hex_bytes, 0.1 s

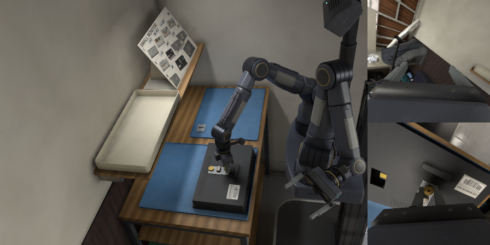R -22 1278 1130, 0 100 0, 26 0 -97, 25. L 207 998 705, -87 8 -48, -47 -35 81, 110. Base. Camera 1370, -11 65 76, 98 17 0

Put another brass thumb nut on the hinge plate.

800800826800800800FFF800800800800800800000800800800
